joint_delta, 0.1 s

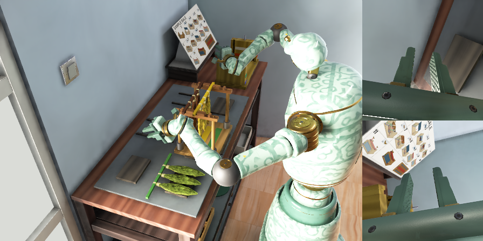R joints 122 48 -125 114 61 -133 73, 607 -391 309, 69 -72 0, 0 0 100, 30. L joints 89 53 -80 98 53 -53 -12, 703 270 218, 86 -13 -50, -51 -10 -85, 24. Torso joints 257. Base. Camera 86 1266 1156, 33 -72 -60, -92 -38 -5

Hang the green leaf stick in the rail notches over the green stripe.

L523506476469664503401500 B500500500
